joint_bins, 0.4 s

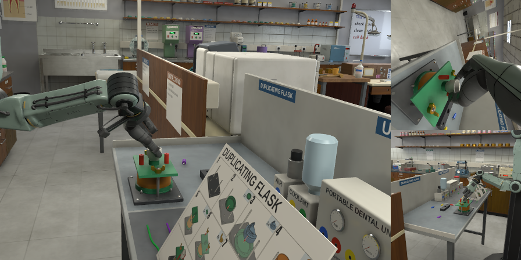R joints 75 -9 115 49 -92 -120, 335 -302 127, 40 -42 -81, 74 67 2, 22, tips 17 28 148, 20 84 149, 8 54 76, -13 52 68. Torso joints 821. Base. Camera -638 -717 465, 93 28 -25, 29 -96 3

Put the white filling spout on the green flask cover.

128 128 130 128 127 129 46 125 111 131 125 143 132 128 128 128 128 128 128 128 128 128 128
